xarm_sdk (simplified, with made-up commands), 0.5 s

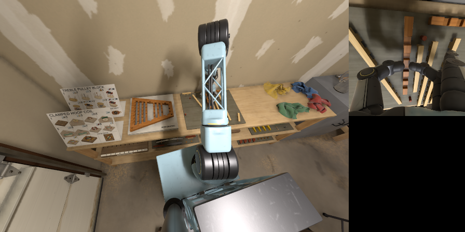R 669 -344 54, -2 -12 -99, -16 -98 12, 9, tips 0 -18 158, 30 104 173, 0 14 160, -30 100 174. Base. Head -16 57. Camera 7 184 929, 52 -15 -84, -27 -96 0
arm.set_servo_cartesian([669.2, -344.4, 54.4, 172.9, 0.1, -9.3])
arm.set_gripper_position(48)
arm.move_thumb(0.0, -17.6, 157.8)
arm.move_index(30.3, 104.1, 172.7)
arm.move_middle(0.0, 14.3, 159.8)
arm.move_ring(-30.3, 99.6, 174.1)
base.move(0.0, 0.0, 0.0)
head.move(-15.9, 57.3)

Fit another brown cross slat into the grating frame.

arm.set_servo_cartesian([670.9, -256.6, 108.3, 173.0, 0.4, -8.9])
arm.set_gripper_position(0)
arm.move_thumb(0.0, -12.4, 154.9)
arm.move_index(30.3, 108.5, 169.6)
arm.move_middle(0.0, 7.2, 155.5)
arm.move_ring(-30.3, 94.6, 176.1)
